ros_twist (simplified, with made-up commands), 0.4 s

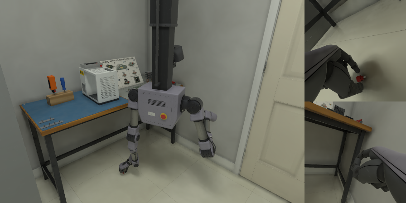R 419 -141 553, 13 60 -79, 75 46 47, 0, tips 33 78 95, 26 110 121, 5 40 64, -11 38 58, -27 36 55. L 50 395 21, -1 5 -100, 42 -90 -5, 12, tips 15 -27 124, 22 -66 125, 5 -43 74, -11 -40 66, -27 -37 60. Base. Camera -1129 -444 1353, 84 38 -38, 42 -91 1

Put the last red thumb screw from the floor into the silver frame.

right_twist: {linear: {x: 0.000, y: 0.000, z: 0.000}, angular: {x: 0.00, y: 0.00, z: 0.00}}
right_gripper: {position: 0.000}
right_thumb: {thumb_x: 0.000, thumb_y: 0.000, thumb_z: 0.000}
right_index: {index_x: 0.000, index_y: 0.000, index_z: 0.000}
right_middle: {middle_x: 0.000, middle_y: 0.000, middle_z: 0.000}
right_ring: {ring_x: 0.000, ring_y: 0.000, ring_z: 0.000}
right_little: {little_x: 0.000, little_y: 0.000, little_z: 0.000}
left_twist: {linear: {x: 0.001, y: -0.001, z: -0.008}, angular: {x: 0.00, y: 0.00, z: 0.00}}
left_gripper: {position: 0.012}
left_thumb: {thumb_x: 0.000, thumb_y: 0.000, thumb_z: 0.000}
left_index: {index_x: 0.000, index_y: 0.000, index_z: 0.000}
left_middle: {middle_x: 0.000, middle_y: 0.000, middle_z: 0.000}
left_ring: {ring_x: 0.000, ring_y: 0.000, ring_z: 0.000}
left_little: {little_x: 0.000, little_y: 0.000, little_z: 0.000}
cmd_vel: {linear: {x: 0.000, y: 0.000}, angular: {z: 0.000}}
